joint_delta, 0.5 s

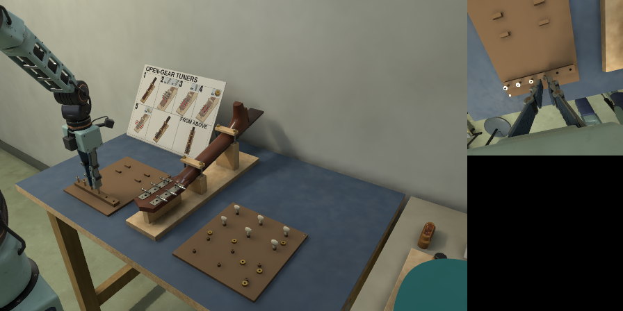R joints -55 38 -14 103 13 40 27, 390 343 64, 1 1 -100, 10 -99 -1, 14. Torso joints 405. Base. Camera -5 -602 672, 64 59 -50, 67 -74 -2

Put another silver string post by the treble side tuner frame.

R505513505503504483496500 B500500500
